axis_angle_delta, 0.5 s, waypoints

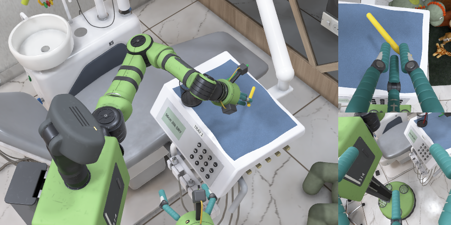R 330 -54 1421, -39 84 -37, 82 50 28, 102. L 453 436 1179, 52 42 -74, 84 -39 37, 16. Camera 478 -560 2446, -17 58 -80, 98 14 -10

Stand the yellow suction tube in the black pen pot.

right position: 0.0 0.0 0.0; rotation: -0.73 -0.68 -0.12 0.1
left position: -11.0 6.5 7.0; rotation: -0.82 -0.29 0.49 50.7; gripper: 0.0
